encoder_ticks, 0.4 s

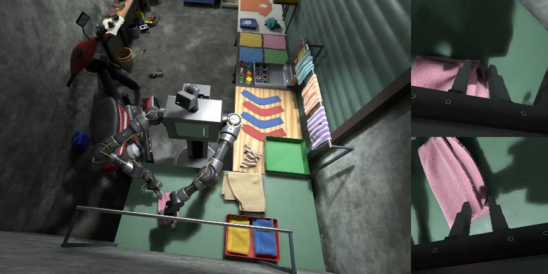R joints 83 49 -111 122 -35 -31 -23, 492 -202 851, 41 37 -84, -9 -89 -44, 29. L joints 85 -15 -117 47 -39 -1 -10, 673 -140 852, 40 -34 -85, 11 -90 41, 29. Torso joints 734. Base. Camera 771 124 2278, -48 -3 -88, -9 100 2
2989,2609,783,3440,1644,1699,1788,29,3015,1873,716,2579,1603,2035,1939,29,734,0,0,2048

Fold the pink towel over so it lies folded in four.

3056,2614,782,3490,1587,1713,1865,32,3060,1908,752,2665,1579,2010,1968,32,735,0,0,2048
